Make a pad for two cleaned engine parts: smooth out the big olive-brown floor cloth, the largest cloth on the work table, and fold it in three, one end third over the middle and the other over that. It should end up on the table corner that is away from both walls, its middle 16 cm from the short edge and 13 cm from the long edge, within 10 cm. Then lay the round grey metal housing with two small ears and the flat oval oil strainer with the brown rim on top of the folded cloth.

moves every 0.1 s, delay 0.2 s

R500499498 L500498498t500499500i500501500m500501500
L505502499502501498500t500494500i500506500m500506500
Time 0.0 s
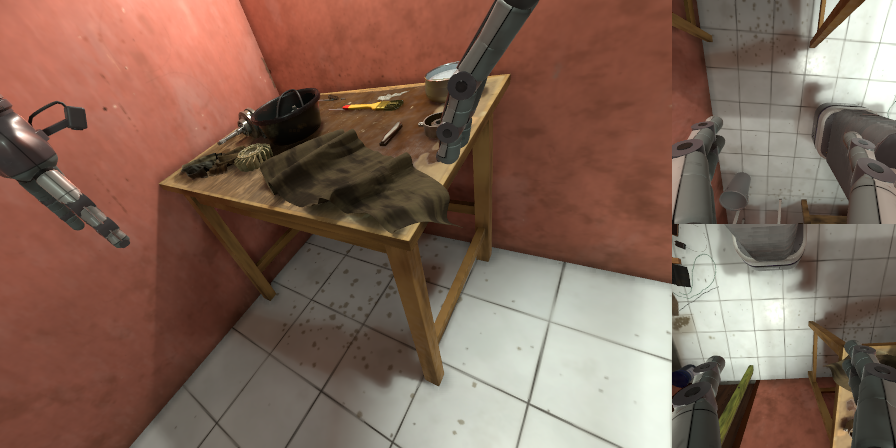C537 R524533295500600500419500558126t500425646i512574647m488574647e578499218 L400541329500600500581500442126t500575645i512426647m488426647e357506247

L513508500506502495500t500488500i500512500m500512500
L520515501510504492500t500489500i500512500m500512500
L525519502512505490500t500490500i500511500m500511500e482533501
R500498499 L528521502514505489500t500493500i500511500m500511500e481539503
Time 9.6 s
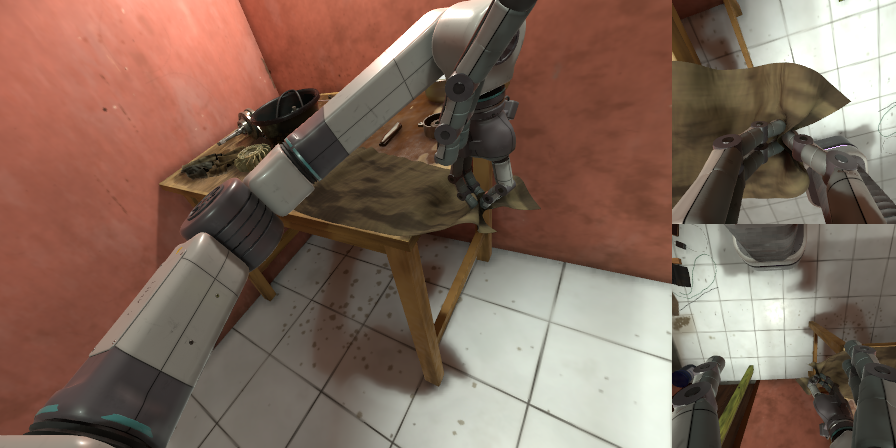C537 R524533295500600500419500558126t500425646i512574647m488574647e577498218 L532589350500600499559499419000t500506645i512494646m488494646e442554327

L525499489501492500500
L520498491500494499500
L513498493500496499500
L507498496
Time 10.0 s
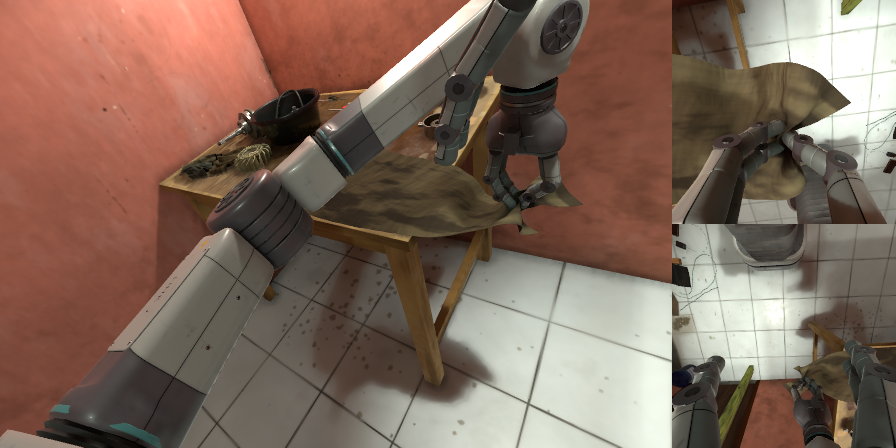C537 R524533295500600500419500558126t500425646i512574647m488574647e577498218 L543589346500600500568500427000t500506645i512494646m488494646e453553324

hold
hold
hold
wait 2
L495489503
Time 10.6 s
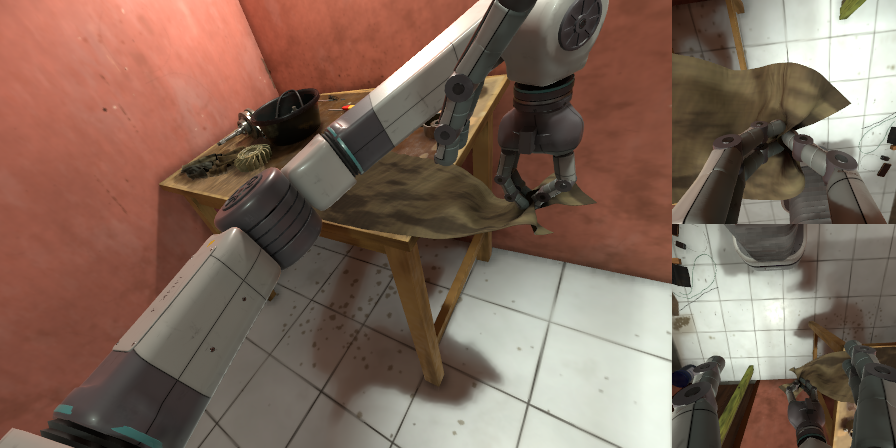C537 R524533295500600500419500558126t500425646i512574647m488574647e577498218 L546589345501600500570499429000t500506645i512494646m488494646e457553323

L489478508
L485470512
L483470513500499501500e495480501
L479470518e492479501
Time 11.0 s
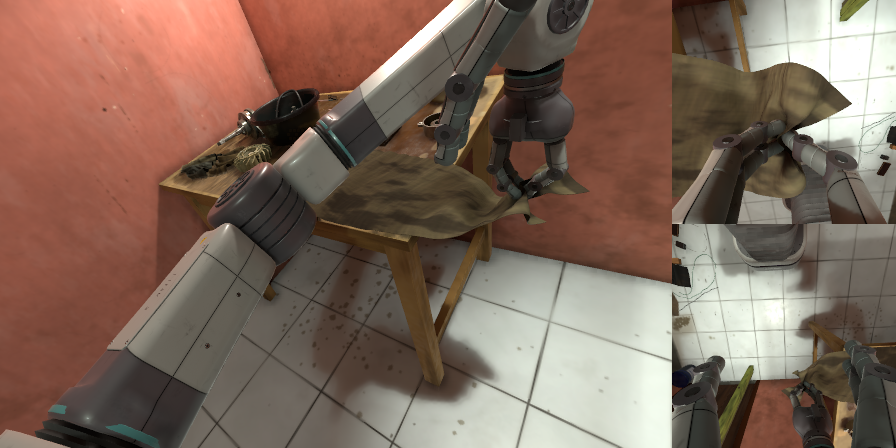C537 R524533295500600500419500558126t500425646i512574647m488574647e577498218 L543583347501600500570499429000t500506645i512494646m488494646e455551323

L475472522e489480501
L470476525e486482501
L466481528500499500500
L465489530
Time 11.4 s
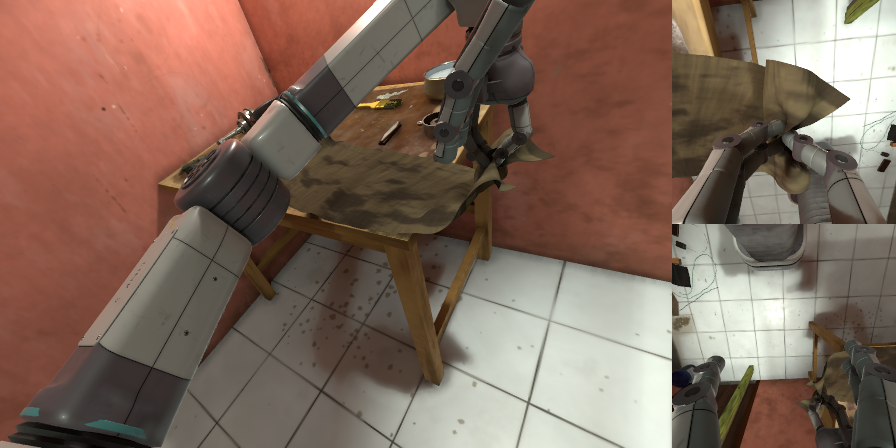C537 R524533295500600500419500558126t500425646i512574647m488574647e577498218 L534572356500600500571500429000t500506645i512494646m488494646e450542324

L466499530500499500500
L467509529
L468517528500499500500
L469523526
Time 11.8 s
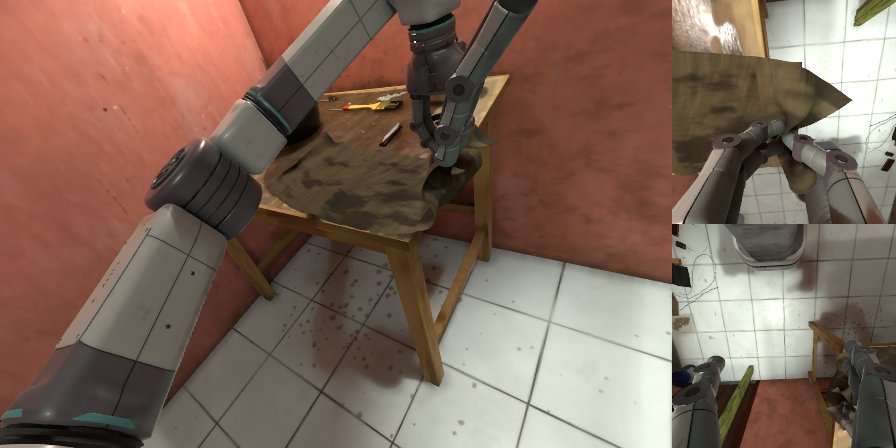C537 R524533295500600500419500558126t500425646i512574647m488574647e577498218 L520570369500600499572499430000t500506645i512494646m488494646e442539326

L470527525501499501500
L471528525
L473526523500499500500
L475519521
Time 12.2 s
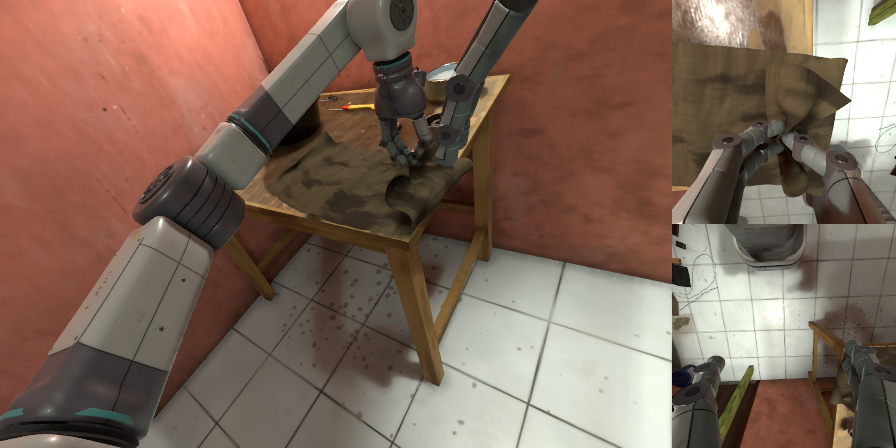C537 R524533295500600500419500558126t500425646i512574647m488574647e577498218 L507580381500600500572500431000t500506645i512494646m488494646e433543327

L476514520
L479507517
L482503514
L486501511
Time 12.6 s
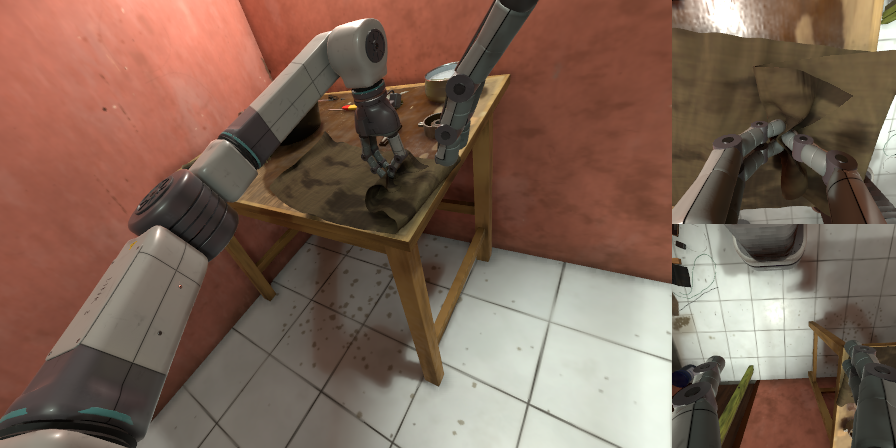C537 R524533295500600500419500558126t500425646i512574647m488574647e577498218 L497589391500600499573499432000t500506645i512494646m488494646e429547328

L490500508
hold
L498498500
hold
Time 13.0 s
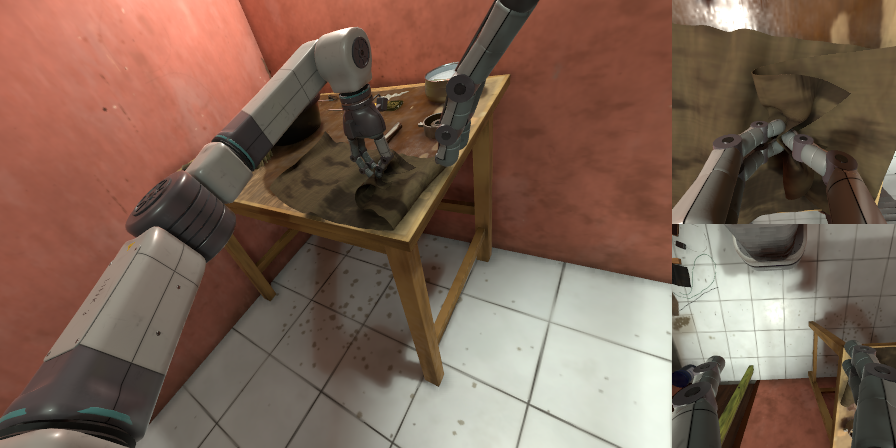C537 R524533295500600500419500558126t500425646i512574647m488574647e577498218 L491590396500600499573499432000t500506645i512494646m488494646e427547328

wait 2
L500497498t500475484i500520489m500520489
L500495499t500490494i500505497m500505497
L502491500502500499500t500523502i500476502m500475502
L503487502503500498500t500541502i500460502m500460502
L506479505506500495500t500548501i500455500m500455500
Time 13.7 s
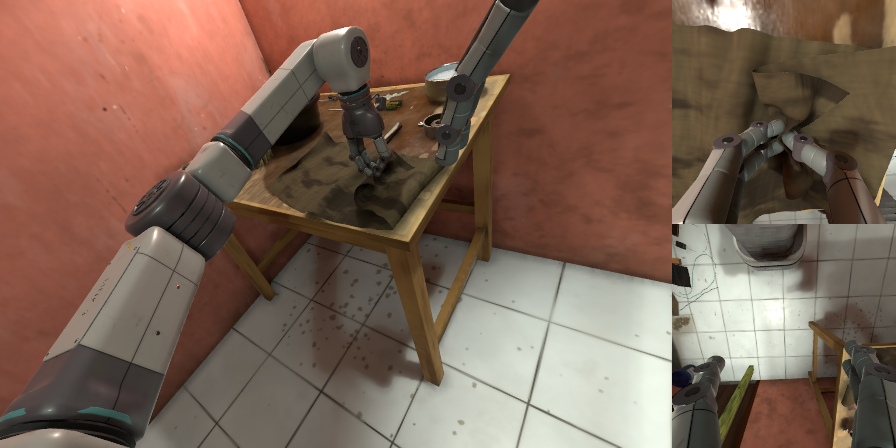C537 R524533295500600500419500558126t500425646i512574647m488574647e577498218 L491589396500600499573499432000t500506645i512493646m488494646e427547328

L508473508508500494500t500531498
L508473507508500494500t500514498i500485498m500485498
L507479505507500495500
L504487503
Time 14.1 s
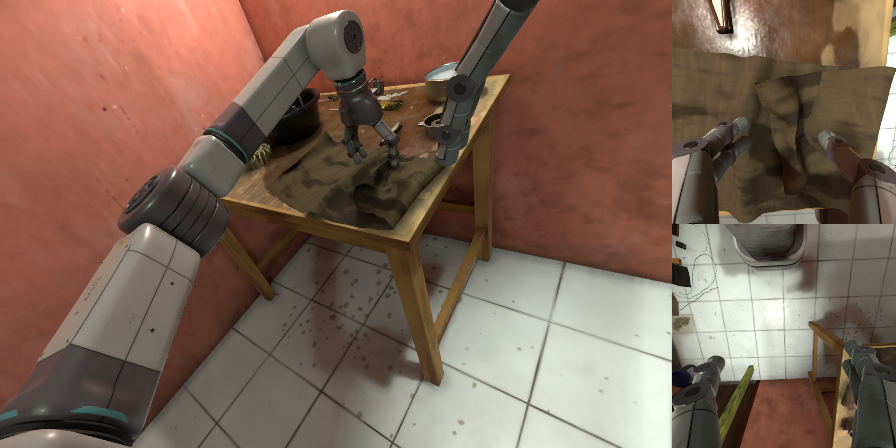C537 R524533295500600500419500558126t500425646i512574647m488574647e577498218 L494582399506600507573500432082t500551646i512451647m488451647e426544327

hold
hold
hold
hold
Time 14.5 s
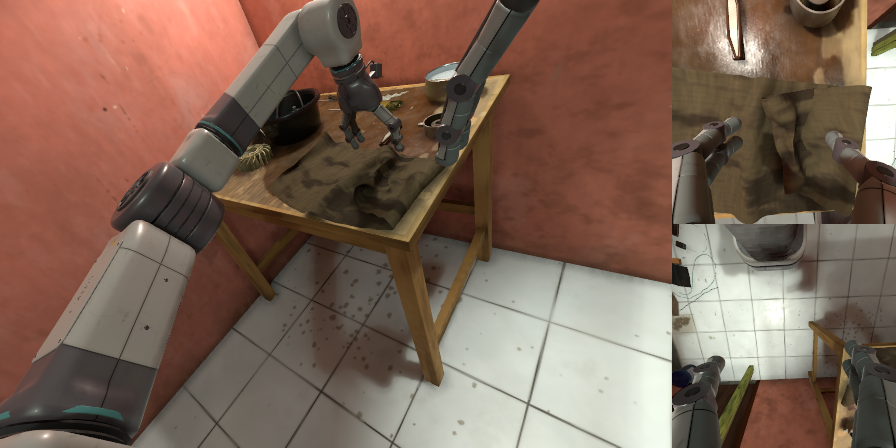C537 R524533295500600500419500558126t500425646i512574647m488574647e577499218 L496577401511599513573501432092t500555645i512446646m488446647e426543327

hold
hold
L499498497
hold
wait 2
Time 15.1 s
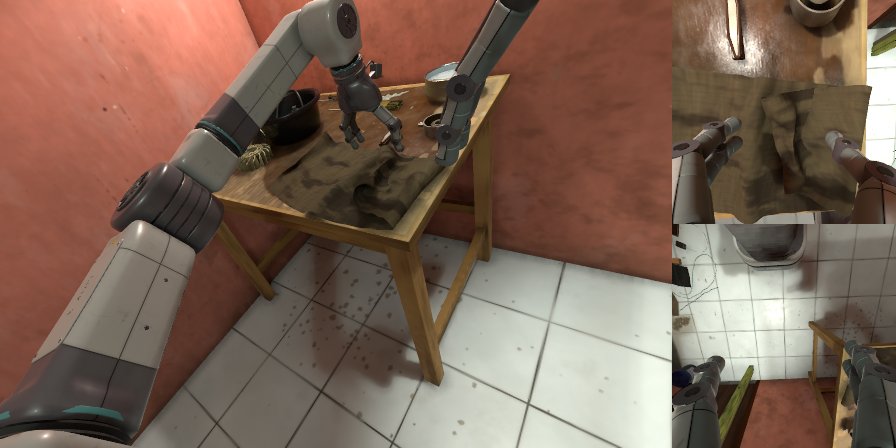C537 R524533295500600500419500558126t500425646i512574647m488574647e577498218 L495577401511599513573501432092t500555645i512446646m488446647e425543327

L500504494502500501500t500491500i500506500m500505500
L499511490505500503500t500485500i500512500m500511500
L497517487507500505500i500512500m500512500
L495518488507500506500t500494500i500512500m500512500
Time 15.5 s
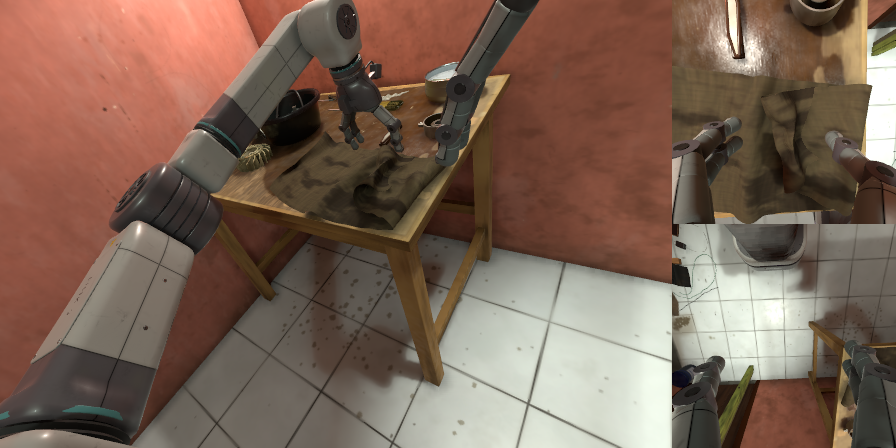C537 R524533295500600500419500558126t500425646i512574647m488574647e577498218 L495577400510599514573502432089t500553646i512447646m488447647e424543327

L490515494507501505500t500498500i500510500m500511500
L486509503507501504500t500498500i500505500m500505500
L481503511507501503500t500496500i500504500m500505500
L479500516507502501500t500496500
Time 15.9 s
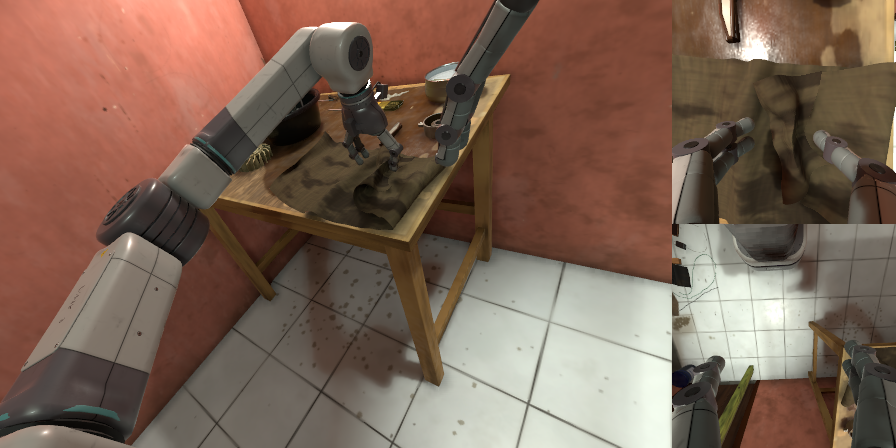C537 R524533295500600500419500558126t500425646i512574647m488574647e577498218 L493585397503597524572514432063t500541646i512462646m488461647e417547327

L477501518506502500500t500499500i500501500m500501500
L477503519506502499500t500494499i500505499m500505499
L478504518505502498500t500498500i500501500m500501500
L478504518505502497500t500495500i500503500m500504500
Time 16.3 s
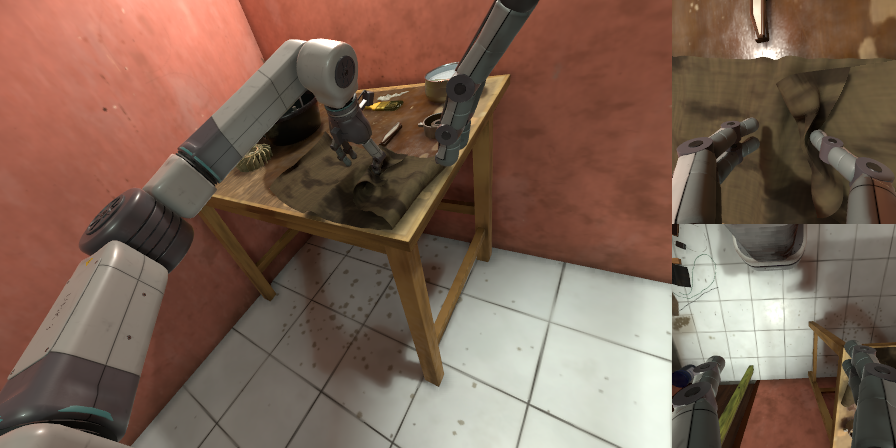C537 R524533295500600500419500558126t500425646i512574647m488574647e577499218 L484587404502594533570523432055t500538646i512465647m488465647e410548326

L477501519504502497500t500500501i500499500m500499500
L478497519504502497500i500499500
L476491519503502495500t500501500m500498500
L475485520502502493500
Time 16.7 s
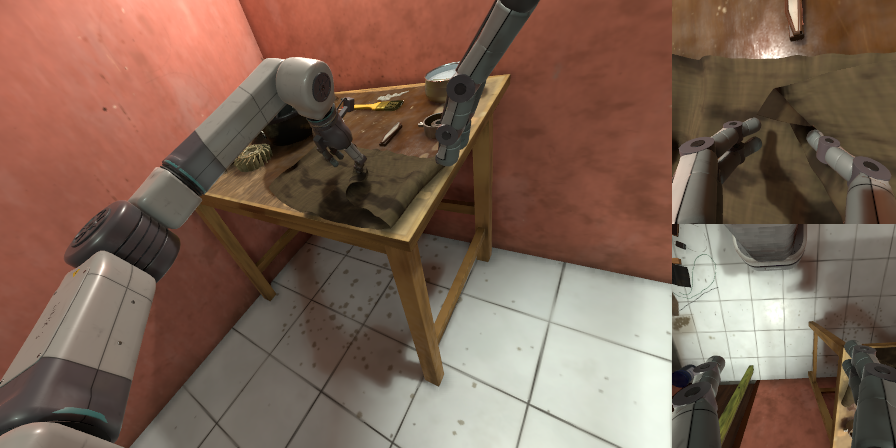C537 R524533295500600500419500558126t500425646i512574647m488574647e577499218 L475589413506592539569525432049t500534646i512467646m488468646e404549324

L473480522501502491500
L470478524500503491500
L466482525500502491500
L464486526500502492500
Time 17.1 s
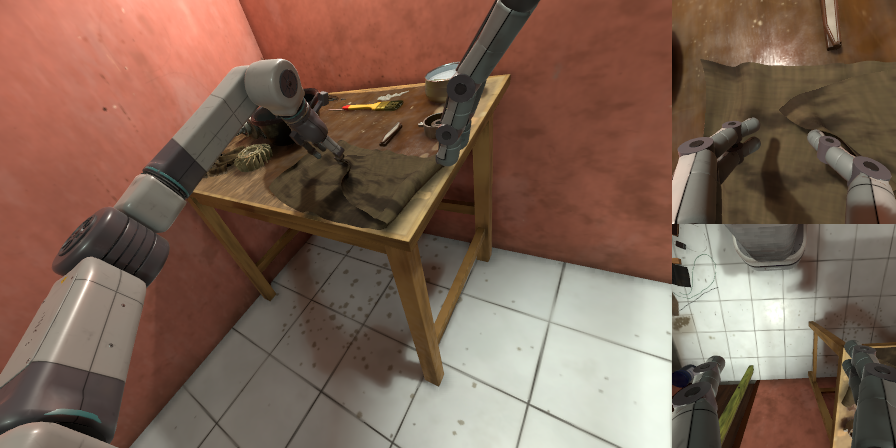C537 R524533295500600500419500558126t500425646i512574647m488574647e577499218 L465584422516590541569520430051t500535646i512466646m488467646e400550323

L465491523500501494500
L471492519500501495500
L479494514
L486495508501500498500
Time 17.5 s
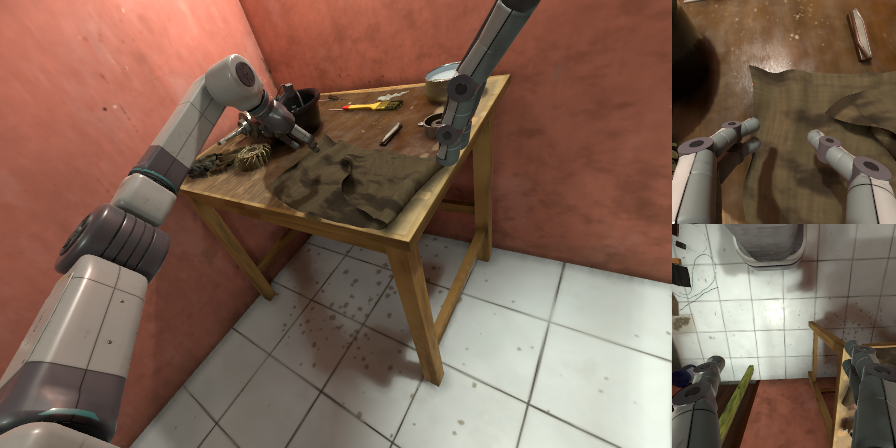C537 R524533295500600500419500558126t500425646i512574647m488574647e578499218 L450579433527588540569511428051t500535646i512466646m488466646e402549323

L493496503501500499500
hold
hold
hold
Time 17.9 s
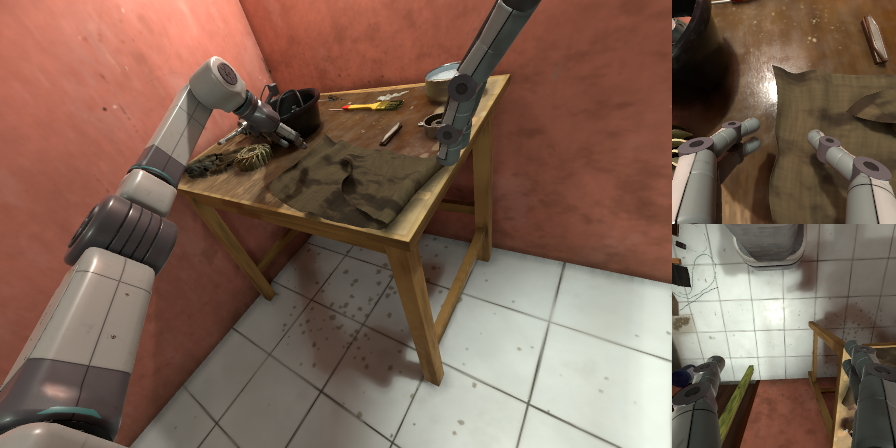C537 R524533295500600500419500558126t500425646i512574647m488574647e578499217 L443578438531587539569508428051t500535646i512466646m488466646e406547325

hold
L500500497
L501510497
L501520497
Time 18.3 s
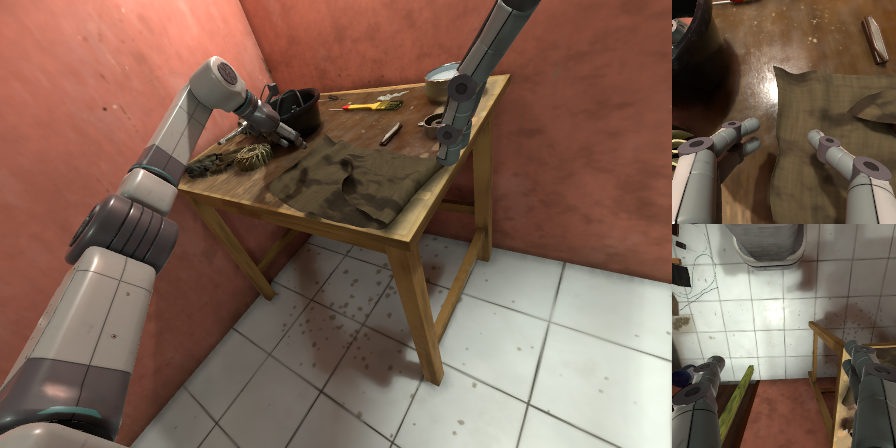C537 R524533295500600500419500558126t500425646i512574647m488574647e578499217 L444578439531586540569509428051t500535646i512466646m488466646e406547325

L501524497
L501523497
L501521497
L501516497
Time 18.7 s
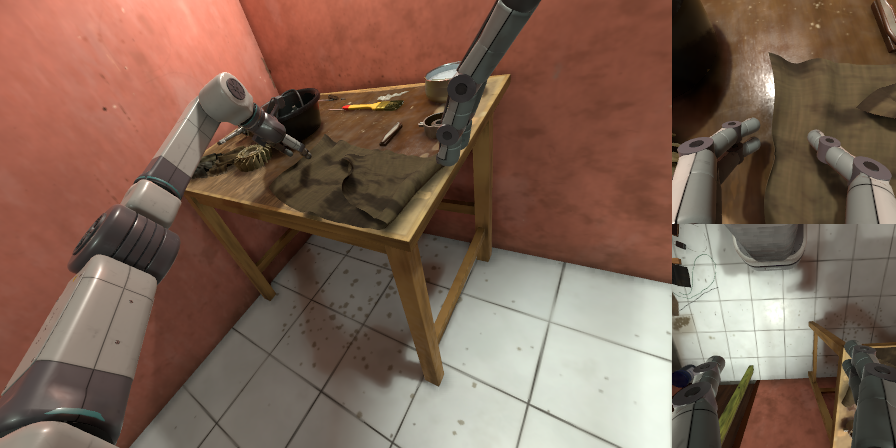C537 R524533295500600500419500558126t500425646i512574647m488574647e578499217 L444587438531587540569509428051t500535646i512466646m488466646e404551324

L501509497
L500505498t500501500
L499504499
L499503499t500503500
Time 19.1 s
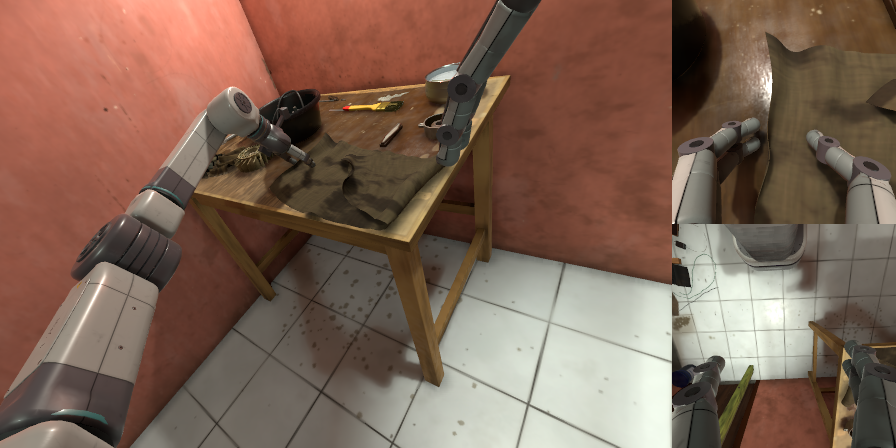C537 R524533295500600500419500558126t500425646i512574647m488574647e578499218 L445592438532586540569508428050t500533645i512466646m488466646e403554324

Lt500503501
L499502498t500503501
Lt500503501m500500501
hold
Lt500504501
L500502498m500499501
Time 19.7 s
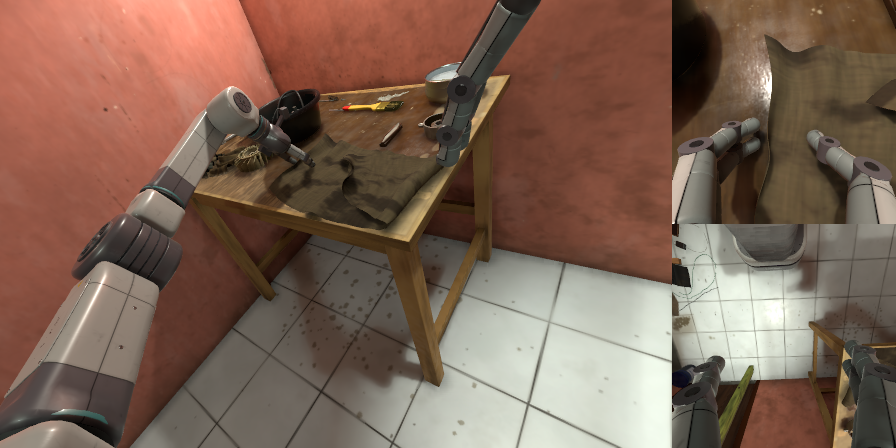C537 R524534295500600500419500558126t500425646i512574647m488574647e577499218 L444592438531586540569508428050t500534645i512466646m488467646e403554324

hold
Lt500499500i500502500m500503500
Lt500496500i500505500m500505500
hold
Lt500495500i500504500
Lt500495500i500504500
Lt500495500i500504500m500505500
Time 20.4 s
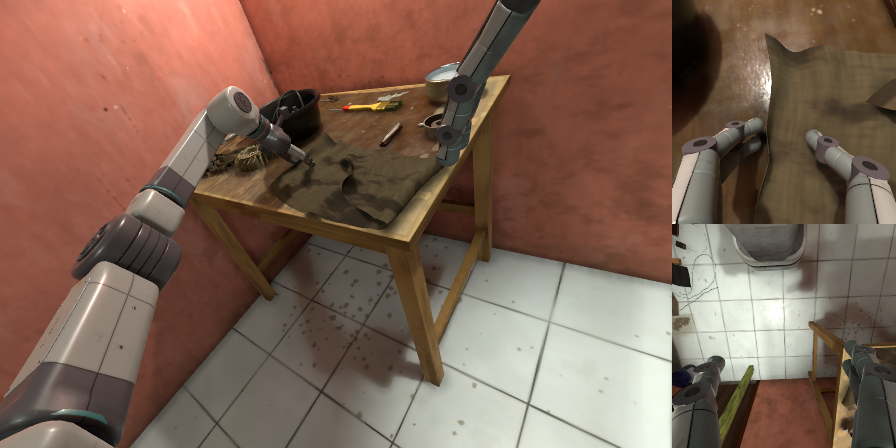C537 R524533295500600500419500558126t500425646i512574647m488574647e577499218 L445592438531586540569509428046t500532645i512470646m488467647e403554324

Lt500495500i500504500m500501500
Lt500495500i500504500
Lt500495500i500504500
Lt500495500i500504500
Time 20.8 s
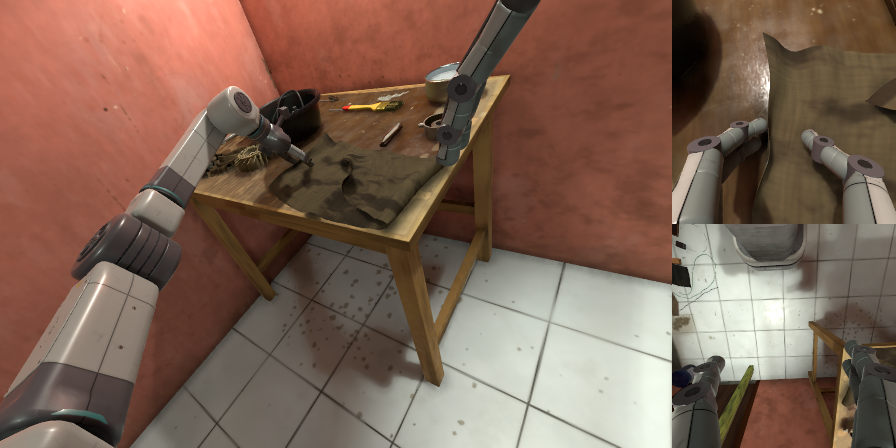C537 R524533295500600500419500558126t500425646i512574647m488574647e577499218 L445592438531586540568509428039t500527645i512475646m488467647e403554324

Lt500495500i500504500
Lt500495500i500504500m500501500
Lt500495500i500504500
Lt500495500i500504500
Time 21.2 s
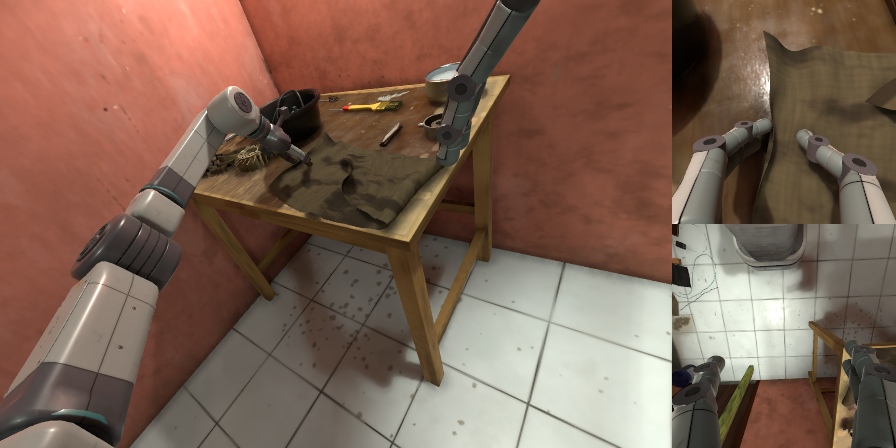C537 R524533295500600500419500558126t500425646i512574647m488574647e577499218 L445592438531586540568509428031t500522645i512479646m488467646e403554324

Lt500495500i500504500m500500501
Lt500495500i500504500
Lt500495500i500504500
Lt500495500i500504500
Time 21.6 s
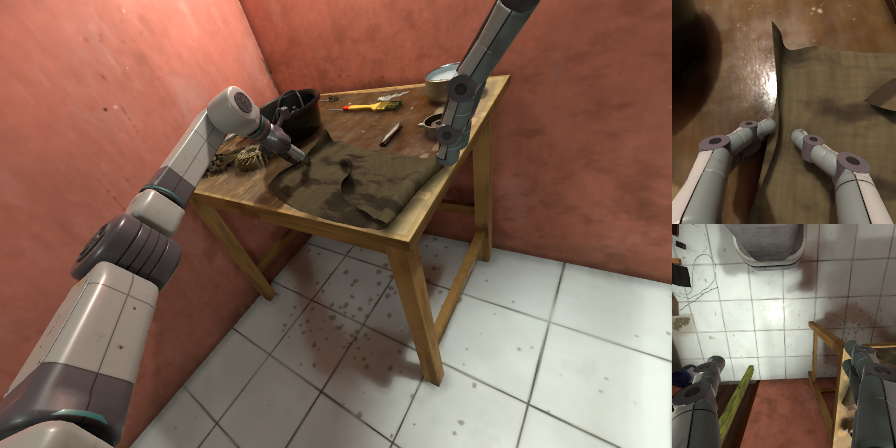C537 R524533295500600500419500558126t500425646i512574647m488574647e577499218 L445592438531586540568509428024t500516646i512484646m488467646e402554324

Lt500495500i500504500
Lt500494499i500505500
Lt500494499i500504500
Lt500494500i500504500
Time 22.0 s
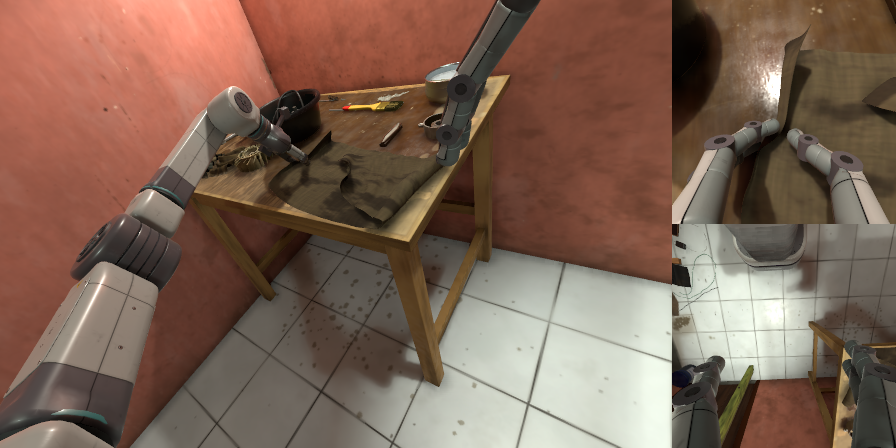C537 R524533295500600500419500558126t500425646i512574647m488574647e577499218 L445592438531586540568509428017t500511646i512488646m488467647e402554324

Lt500495500i500504500
Lt500495500i500504500
Lt500495500i500505500
Li500505500
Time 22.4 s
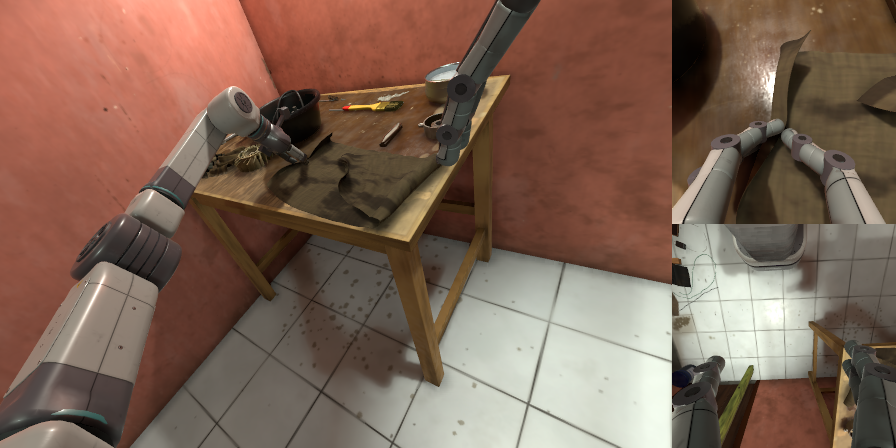C537 R524533295500600500419500558126t500425646i512574647m488574647e577499218 L445592438531586540568509428008t500505646i512492646m488467647e402554324

Li500506500
Lt500494497i500504498m500504500
Lt500484491i500512494m500513498
Lt500475484i500519489m500521495
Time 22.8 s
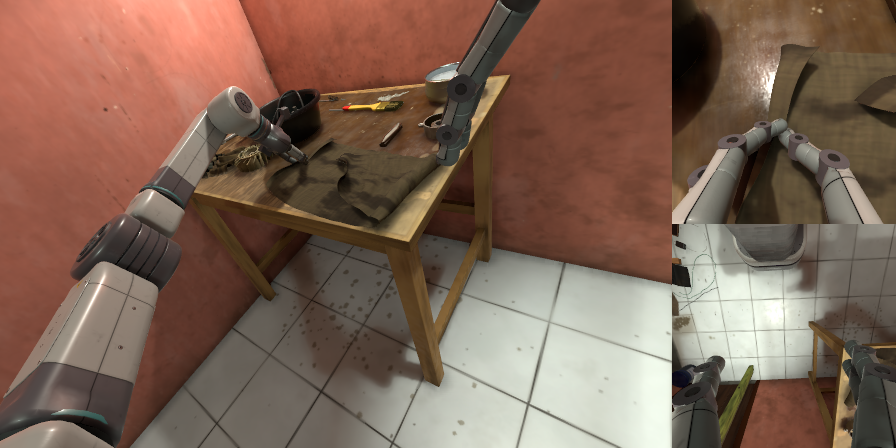C537 R524533295500600500419500558126t500425646i512574647m488574647e577499218 L445592438531586540568510428004t500503647i512496648m488467647e402554324

Lt500475482i500521488m500524494
Li500522488
L500500497t500483487
L500495498
